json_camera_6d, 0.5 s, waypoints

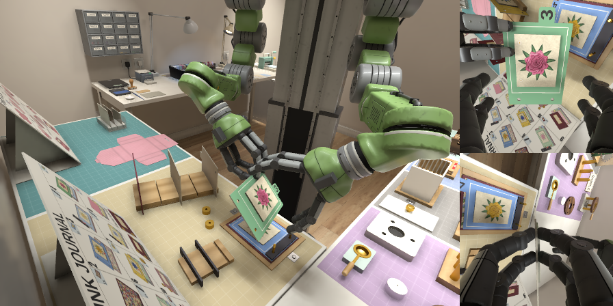R 62 45 594, 54 84 0, 68 -44 -59, 0, tips 18 -6 146, 18 7 146, -18 7 146, -18 -6 146. L 94 85 508, -68 44 59, 55 84 0, 121, tips 18 68 146, 18 -69 147, -18 -68 147, -18 69 147. Base. Camera 518, 5 -87 -49
{"right": {"position": [0.062, 0.045, 0.594], "rotation": [0.494, -0.321, 0.808, 0.680, -0.436, -0.590], "gripper": 0.000, "thumb": [0.018, -0.006, 0.146], "index": [0.018, 0.007, 0.146], "middle": [-0.018, 0.007, 0.146], "ring": [-0.018, -0.006, 0.146]}, "left": {"position": [0.094, 0.085, 0.508], "rotation": [0.494, -0.320, 0.809, 0.548, 0.837, -0.004], "gripper": 0.121, "thumb": [0.018, 0.068, 0.146], "index": [0.018, -0.069, 0.147], "middle": [-0.018, -0.068, 0.147], "ring": [-0.018, 0.069, 0.147]}, "base": [0.000, 0.000, 0.000]}

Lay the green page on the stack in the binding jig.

{"right": {"position": [0.065, 0.044, 0.595], "rotation": [0.488, -0.309, 0.816, 0.690, -0.436, -0.577], "gripper": 0.001, "thumb": [0.018, 0.006, 0.140], "index": [0.018, -0.011, 0.136], "middle": [-0.018, -0.011, 0.137], "ring": [-0.018, 0.010, 0.138]}, "left": {"position": [0.097, 0.083, 0.509], "rotation": [0.493, -0.316, 0.811, 0.545, 0.838, -0.005], "gripper": 0.121, "thumb": [0.018, 0.069, 0.147], "index": [0.018, -0.069, 0.147], "middle": [-0.018, -0.068, 0.147], "ring": [-0.018, 0.069, 0.147]}, "base": [-0.003, 0.001, 0.000]}
